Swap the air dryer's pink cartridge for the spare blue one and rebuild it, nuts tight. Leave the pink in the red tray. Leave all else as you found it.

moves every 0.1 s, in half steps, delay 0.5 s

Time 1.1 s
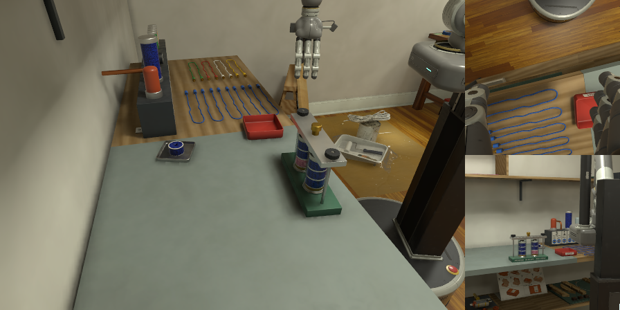C534 R571587535500600500490500401152t500408676i530590678m500590678r470590678e637450506

hold
B503500496
B509500487
B518500473
R497502503 B528499460
B536498449
R499502504 B541498441
B546497435
B549497430
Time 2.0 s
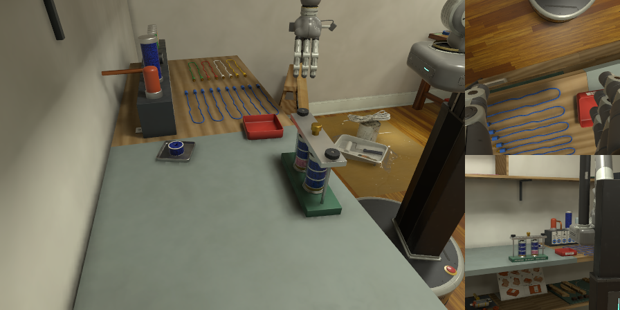C534 R570587538500600500487500401152t500408676i530590678m500590678r470590678e636450508

B551497427
B551496427
B550497429
B546497436
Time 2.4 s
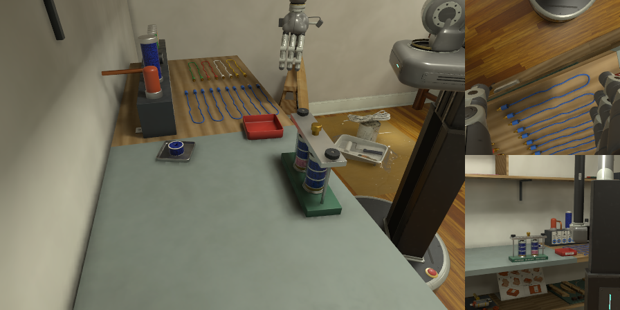C534 R563587562500600500471500404152t500408676i530590678m500590678r470590678e624450519

B540498443
B534498452
B526499463
B518499475
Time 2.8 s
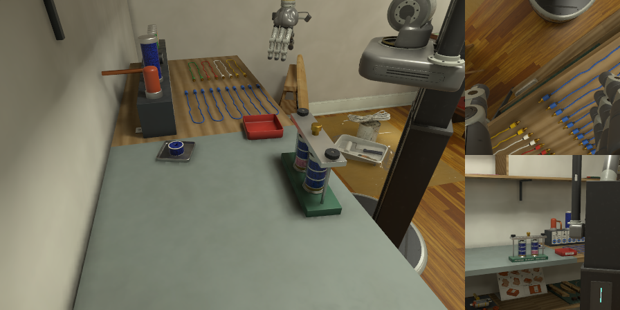C534 R560587595500600500450500413152t500408676i530590678m500590678r470590678e610450539

R499498496 B508499488
B502499500
B499499511
B500499521
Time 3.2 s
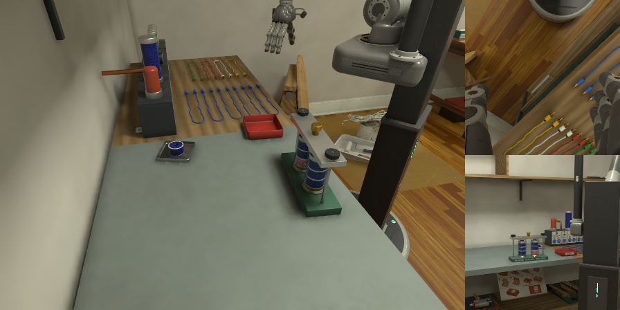C534 R563587619500600500436500423152t500408676i530590678m500590678r470590678e602451557

R498500499 B500499531
R498500499 B500499540
B500499549
R499500498 B500499556
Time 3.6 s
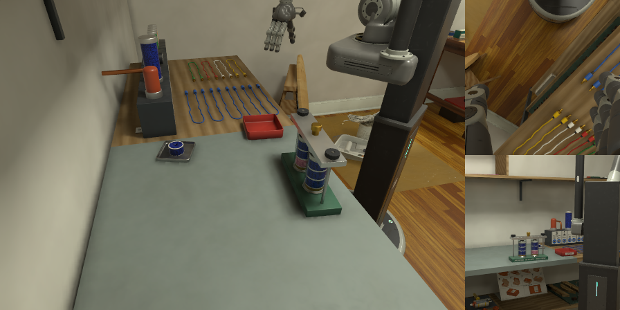C534 R563587623500600500435500424152t500408676i530590678m500590678r470590678e601451562

B500499563
B500499568
B500499573
B500499576
